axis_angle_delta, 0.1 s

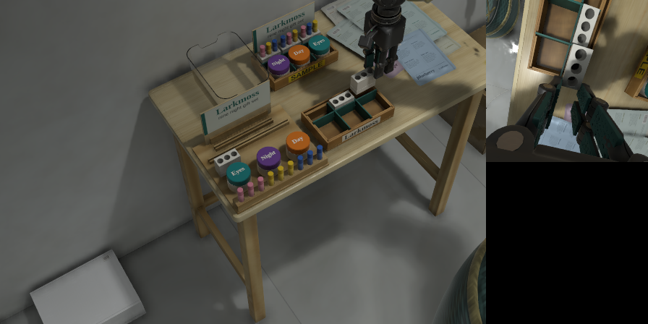R 784 -110 107, 0 0 -100, 98 17 0, 25. Camera -190 521 1324, 56 -16 -81, -35 -93 -6

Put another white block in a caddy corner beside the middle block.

position: 0.0 0.0 -0.2; rotation: 0.43 0.52 -0.74 0.4; gripper: 1.6
